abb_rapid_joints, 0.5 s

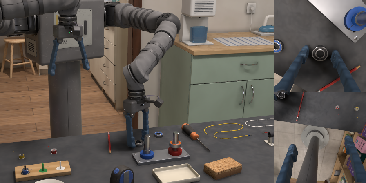R joints 105 47 -84 127 -113 119 -139, 381 -166 268, 0 0 -100, 0 -100 0, 124. L joints 92 9 -115 78 -109 78 -122, 577 7 21, 8 2 -100, 20 -98 0, 60. Camera 1671 -814 668, -76 56 -32, 59 81 3
T_ROB_R: MoveAbsJ [104.5,46.9,-84.3,126.8,-112.7,119.5,-138.9], vmax, fine, tool0;
T_ROB_R: g_MoveTo 124.0;
T_ROB_L: MoveAbsJ [92.0,9.2,-114.5,77.5,-109.3,78.2,-122.3], vmax, fine, tool0;
T_ROB_L: g_MoveTo 59.7;

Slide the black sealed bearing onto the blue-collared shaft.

T_ROB_L: MoveAbsJ [91.8,9.2,-114.6,77.5,-109.5,77.9,-122.1], vmax, fine, tool0;
T_ROB_L: g_MoveTo 19.7;
